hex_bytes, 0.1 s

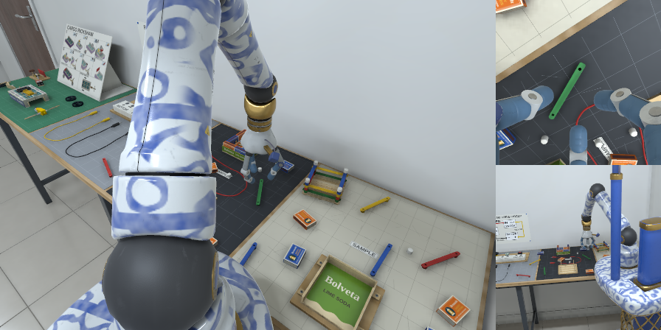R 27 511 625, -1 100 -1, -99 -1 15, 41, tips 0 -35 146, 22 13 146, -22 13 146. Base. Camera 614, 0 61 79, 100 0 0

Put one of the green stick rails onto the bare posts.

7F580A8B67FD8017F4C6E80081F7FF800800800800800800800800800
